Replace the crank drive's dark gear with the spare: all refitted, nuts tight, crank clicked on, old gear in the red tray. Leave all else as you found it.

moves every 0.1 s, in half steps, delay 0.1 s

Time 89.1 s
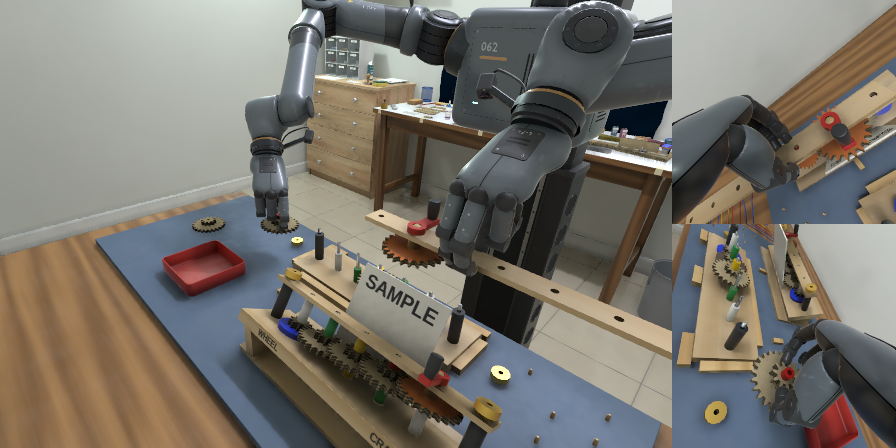C528 R469597429499600499517499402015t516524608i526566610m506545564r486543556e489502523 L537555340499600500573501568024t517473623i525432624m506432624r486457556e647497354

R455566531500492500500
R468556524500494500500
R482540513
R494524503
R500510500t502506497i499490495
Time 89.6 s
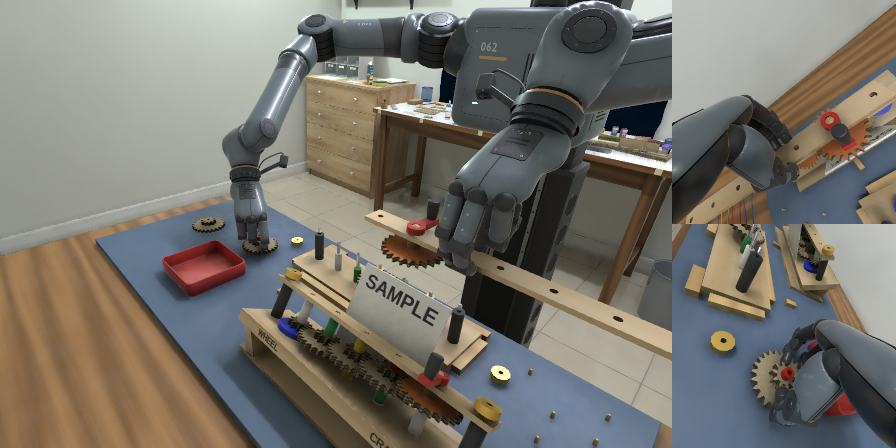C528 R460612436500600499523499403015t516524608i526566610m506545564r486543556e488513521 L537555340499600500573501568024t517473623i525432624m506432624r486457556e647497354

Rt502503499i500493497
Rt502504498i500492496
Ri499491496
Ri499493497
Rt501501499i500497499
Rt500499500i500501500
Rt500498500
R503500500t500497500i500502500
R503490500t500497500i500503500e499488499
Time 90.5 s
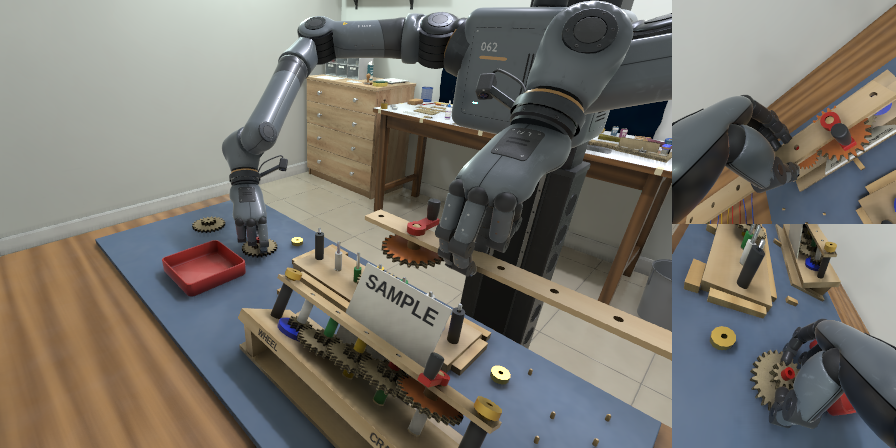C528 R460612435499600499523499403018t516522608i526567609m506545564r486543556e488513521 L537555340499600500573501568024t517473623i525432624m506432624r486457556e647497354

R504474499t501494500i501508500m500500502r500499502e500478503
R520452486500502500500t501494500i501509500m500499505r500498505e503466508
R541442470500504500500t501496500m500498507r500497506e504454507
R562444455500508500500i500503500m500499507r500498507e501452493
R575452448500510500500m500500506r500499505e501448482
